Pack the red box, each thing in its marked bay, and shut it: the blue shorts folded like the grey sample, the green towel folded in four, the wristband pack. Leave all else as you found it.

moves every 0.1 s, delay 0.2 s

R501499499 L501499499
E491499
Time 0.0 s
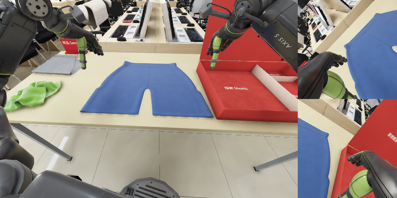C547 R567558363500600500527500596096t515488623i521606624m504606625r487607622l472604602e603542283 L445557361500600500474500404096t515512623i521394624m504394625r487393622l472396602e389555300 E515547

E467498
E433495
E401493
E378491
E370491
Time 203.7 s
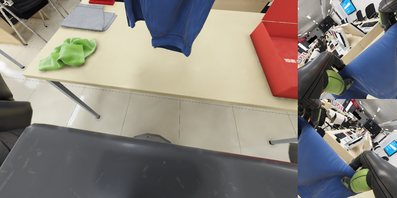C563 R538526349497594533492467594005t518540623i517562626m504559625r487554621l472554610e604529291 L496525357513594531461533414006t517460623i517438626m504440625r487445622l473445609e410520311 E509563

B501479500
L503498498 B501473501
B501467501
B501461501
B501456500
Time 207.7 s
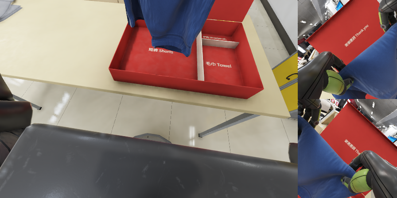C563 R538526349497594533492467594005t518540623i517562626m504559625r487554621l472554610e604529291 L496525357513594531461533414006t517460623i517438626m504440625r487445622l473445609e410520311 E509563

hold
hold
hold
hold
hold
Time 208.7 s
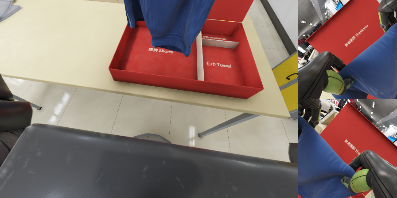C563 R538526349497594533492467594005t518540623i517562626m504559625r487554621l472554610e604529291 L496525357513594531461533414006t517460623i517438626m504440625r487445622l473445609e410520311 E509563

hold
hold
hold
hold
hold
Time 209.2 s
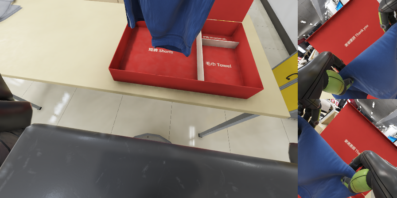C563 R538526349497594533492467594005t518540623i517562626m504559625r487554621l472554610e604529291 L496525357513594531461533414006t517460623i517438626m504440625r487445622l473445609e410520311 E509563

hold
hold
R500502496 L500501496500500500500
R500506493 L500505493
R500510489499500500500 L499510490499500500500
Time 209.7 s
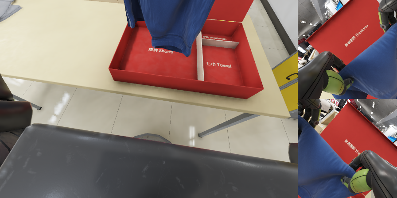C563 R538526349497594533492467594005t518540623i517562626m504559625r487554621l472554610e604529291 L496525357513594531461533414006t517460623i517438626m504440625r487445622l473445609e410520311 E509563

R499514487 L499514487
R499517486498500500500 L499518486499500500500
R500520486498501500500 L500520486499500501500
R500521488498501500500 L500521489498500501500
R500521491 L500521492
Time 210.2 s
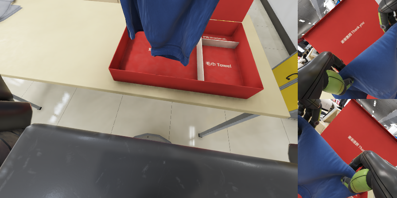C563 R538534344497595531492469595005t518540623i517562626m504559625r487554621l472554610e606533290 L495533351513595529461532414006t517460623i517438626m504440625r487445622l473445609e408523311 E509563

R500522495498500500500 L500521495498501500500
R500522498498500499500 L500522498
R501522501498501500500 L501523501498500501500e498508501
R501523503497501500500 L501524503
R501524504497500500500 L501523504498500501500
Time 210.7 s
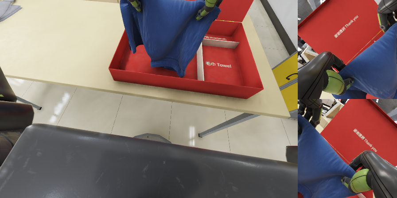C563 R538547341498596528492472596005t518540623i517562626m504559625r487554621l472554610e609539290 L495546348512596526460528413006t517460623i517438626m504440625r487445622l473445609e406529312 E509563

R501524506498500500500e503511498 L501524506497500501500
R502523508498500500500 L501523508498500501500
R502522508498500500500 L501523508498500501500
R502522509498500500500 L502522509498499501500
R502521509498500499500 L502522509498499501500
